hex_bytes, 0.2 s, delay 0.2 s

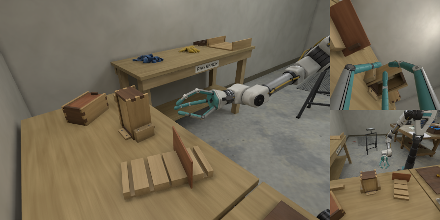R 32 336 614, -93 -3 -38, -29 -58 76, 23, tips 0 -18 200, 15 9 199, -15 9 199. Base. Camera 1266, -3 49 87, 100 6 0

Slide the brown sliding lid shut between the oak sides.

8046CD7927B379F9A4DED800800800800800800800800800800800800
